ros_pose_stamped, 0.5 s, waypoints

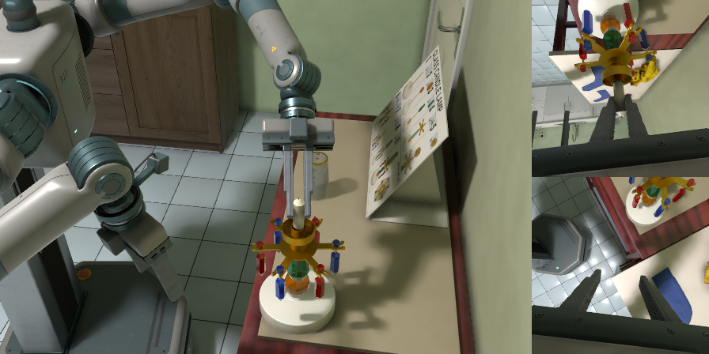R 387 -508 245, 14 15 -98, 71 -71 -1, 75. L 617 -374 269, 0 -82 -57, 100 0 0, 18. Camera 592 -1168 988, -3 78 -63, 100 2 -2
right_pose: {position: {x: 0.3872, y: -0.5079, z: 0.2451}, orientation: {x: -0.919, y: -0.381, z: -0.094, w: 0.042}}
right_gripper: {position: 0.0753}
left_pose: {position: {x: 0.6166, y: -0.3743, z: 0.2687}, orientation: {x: 0.626, y: 0.628, z: -0.326, w: 0.327}}
left_gripper: {position: 0.0184}

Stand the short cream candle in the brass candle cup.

right_pose: {position: {x: 0.3871, y: -0.5076, z: 0.2453}, orientation: {x: -0.919, y: -0.381, z: -0.096, w: 0.039}}
left_pose: {position: {x: 0.6166, y: -0.3743, z: 0.2567}, orientation: {x: 0.626, y: 0.629, z: -0.324, w: 0.327}}
left_gripper: {position: 0.0127}
